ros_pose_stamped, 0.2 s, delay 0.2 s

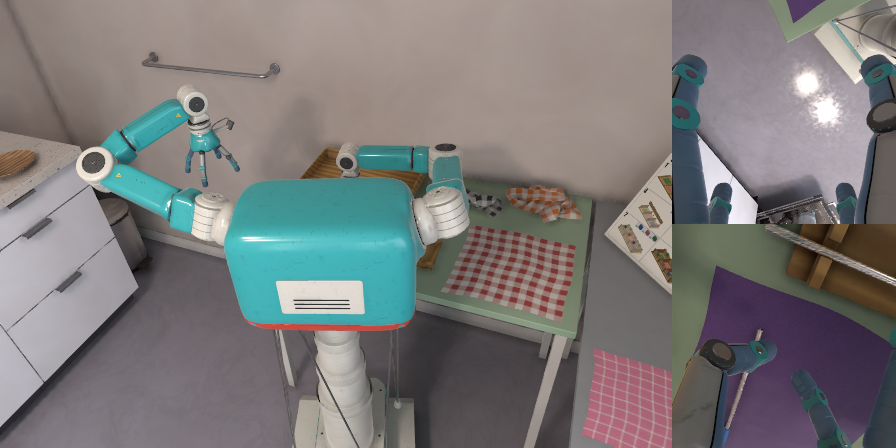R 430 -29 69, 1 -1 -100, -74 67 -1, 20, tips 0 -17 123, 96 0 109, 0 17 123, -96 0 109. L 310 357 329, 0 0 -100, 0 -100 0, 126, tips 0 73 123, 73 0 123, 0 -73 123, -73 0 123. Base. Camera -897 -175 1095, 77 12 -62, 9 -99 -9
right_pose: {position: {x: 0.4301, y: -0.0288, z: 0.0695}, orientation: {x: -0.408, y: 0.913, z: -0.005, w: 0.003}}
right_gripper: {position: 0.0202}
right_thumb: {thumb_x: 0.0000, thumb_y: -0.0168, thumb_z: 0.1229}
right_index: {index_x: 0.0962, index_y: 0.0000, index_z: 0.1085}
right_middle: {middle_x: 0.0000, middle_y: 0.0168, middle_z: 0.1231}
right_ring: {ring_x: -0.0957, ring_y: 0.0000, ring_z: 0.1090}
left_pose: {position: {x: 0.3104, y: 0.3574, z: 0.3291}, orientation: {x: 1.000, y: 0.000, z: 0.000, w: 0.000}}
left_gripper: {position: 0.1261}
left_thumb: {thumb_x: 0.0000, thumb_y: 0.0727, thumb_z: 0.1231}
left_index: {index_x: 0.0728, index_y: 0.0000, index_z: 0.1231}
left_middle: {middle_x: 0.0000, middle_y: -0.0728, middle_z: 0.1231}
left_ring: {ring_x: -0.0728, ring_y: 0.0000, ring_z: 0.1231}
base: {forward: 0.0000, left: 0.0000, turn_left: 0.000}

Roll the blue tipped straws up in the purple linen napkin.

right_pose: {position: {x: 0.4026, y: -0.0786, z: 0.0716}, orientation: {x: -0.278, y: 0.961, z: -0.007, w: -0.001}}
right_gripper: {position: 0.0211}
right_thumb: {thumb_x: 0.0000, thumb_y: -0.0177, thumb_z: 0.1236}
right_index: {index_x: 0.0954, index_y: 0.0000, index_z: 0.1090}
right_middle: {middle_x: 0.0000, middle_y: 0.0171, middle_z: 0.1235}
right_ring: {ring_x: -0.0961, ring_y: 0.0000, ring_z: 0.1089}
left_pose: {position: {x: 0.3104, y: 0.3572, z: 0.3290}, orientation: {x: 1.000, y: 0.000, z: 0.000, w: 0.000}}
